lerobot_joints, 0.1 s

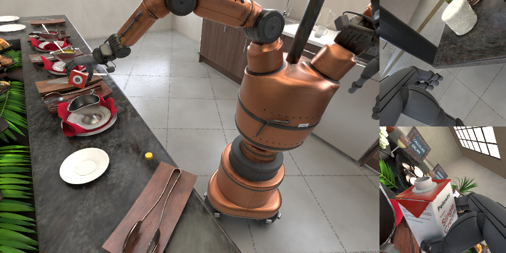R joints 66 50 -30 71 -30 -27 38, 164 -872 161, 8 -43 -90, 32 -84 43, 50, tips 14 8 104, 18 71 105, 3 71 105, -11 71 102. L joints -36 27 -1 109 117 -39 -102, 471 -32 357, 0 0 -100, -100 0 0, 81, tips 13 10 103, 18 -89 104, 3 -89 105, -11 -90 102. Torso joints 278. Camera 860 -376 564, -76 -3 -65, -10 99 6
{"right_j1.pos": 65.9, "right_j2.pos": 49.8, "right_j3.pos": -29.7, "right_j4.pos": 71.2, "right_j5.pos": -30.4, "right_j6.pos": -27.1, "right_j7.pos": 38.4, "right_grip.pos": 63, "right_thumb_x.pos": 13.7, "right_thumb_y.pos": 8.0, "right_thumb_z.pos": 104.5, "right_index_x.pos": 17.6, "right_index_y.pos": 71.0, "right_index_z.pos": 105.4, "right_middle_x.pos": 2.9, "right_middle_y.pos": 71.1, "right_middle_z.pos": 105.4, "right_ring_x.pos": -10.8, "right_ring_y.pos": 71.2, "right_ring_z.pos": 102.3, "left_j1.pos": -36.0, "left_j2.pos": 26.7, "left_j3.pos": -1.1, "left_j4.pos": 109.1, "left_j5.pos": 116.9, "left_j6.pos": -39.2, "left_j7.pos": -102.4, "left_grip.pos": 100, "left_thumb_x.pos": 12.6, "left_thumb_y.pos": 10.3, "left_thumb_z.pos": 103.3, "left_index_x.pos": 17.7, "left_index_y.pos": -89.0, "left_index_z.pos": 104.3, "left_middle_x.pos": 3.4, "left_middle_y.pos": -89.5, "left_middle_z.pos": 105.3, "left_ring_x.pos": -10.6, "left_ring_y.pos": -90.1, "left_ring_z.pos": 102.1, "t1.pos": 277.5}

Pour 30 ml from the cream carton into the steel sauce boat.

{"right_j1.pos": 61.6, "right_j2.pos": 51.5, "right_j3.pos": -35.7, "right_j4.pos": 72.6, "right_j5.pos": -22.0, "right_j6.pos": -28.5, "right_j7.pos": 30.6, "right_grip.pos": 45, "right_thumb_x.pos": 13.7, "right_thumb_y.pos": 21.0, "right_thumb_z.pos": 103.4, "right_index_x.pos": 17.6, "right_index_y.pos": 65.0, "right_index_z.pos": 105.2, "right_middle_x.pos": 3.1, "right_middle_y.pos": 67.3, "right_middle_z.pos": 104.7, "right_ring_x.pos": -10.7, "right_ring_y.pos": 69.9, "right_ring_z.pos": 102.2, "left_j1.pos": -35.9, "left_j2.pos": 26.6, "left_j3.pos": -1.1, "left_j4.pos": 109.1, "left_j5.pos": 116.9, "left_j6.pos": -39.2, "left_j7.pos": -102.4, "left_grip.pos": 100, "left_thumb_x.pos": 12.6, "left_thumb_y.pos": 10.3, "left_thumb_z.pos": 103.3, "left_index_x.pos": 17.7, "left_index_y.pos": -89.0, "left_index_z.pos": 104.3, "left_middle_x.pos": 3.4, "left_middle_y.pos": -89.5, "left_middle_z.pos": 105.3, "left_ring_x.pos": -10.6, "left_ring_y.pos": -90.1, "left_ring_z.pos": 102.1, "t1.pos": 277.6}
